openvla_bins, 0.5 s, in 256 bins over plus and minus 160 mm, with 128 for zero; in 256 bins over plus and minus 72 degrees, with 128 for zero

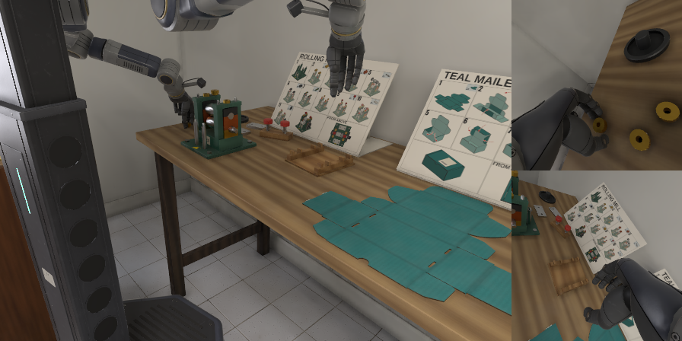R 183 -190 827, 0 91 41, 27 -39 88, 44, tips 15 17 124, 22 76 126, 4 76 126, -13 76 121, -27 78 109. L -260 -182 1368, 0 91 41, -10 41 -91, 35, tips 15 -22 125, 24 -72 125, 6 -72 125, -10 -40 66, -22 -39 59. Base. Camera 411, 0 -91 -41

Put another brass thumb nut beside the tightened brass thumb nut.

128 128 128 128 128 128 116 128 128 128 128 128 128 128 128 128 128 128 128 128 128 128 128 128 128 128 128 128 48 128 120 128 128 135 128 128 134 128 128 128 128 128 128 128 128 128 128
